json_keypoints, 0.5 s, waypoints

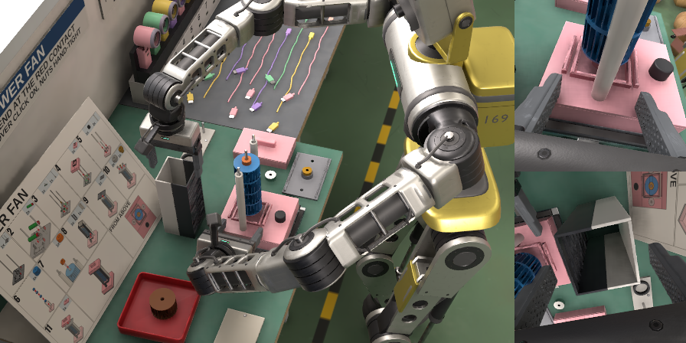R 551 -11 195, 0 0 -100, 93 -37 0, 90. L 426 64 60, -34 -84 -42, -93 38 0, 73. Base. Camera 413 1163 1459, -2 -67 -74, -100 7 -4
{"right": {"points": [550.6, -11.5, 314.6, 499.4, 9.2, 194.6, 602.1, -31.3, 194.6]}, "left": {"points": [467.3, 165.1, 110.2, 383.1, 81.7, 60.2, 468.7, 46.6, 60.3]}, "base": [0.0, 0.0, 0.000]}

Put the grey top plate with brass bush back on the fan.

{"right": {"points": [550.7, -12.4, 258.5, 499.6, 8.2, 138.5, 602.2, -32.2, 138.5]}, "left": {"points": [466.8, 165.1, 108.8, 382.9, 82.1, 57.9, 468.4, 46.9, 58.1]}}
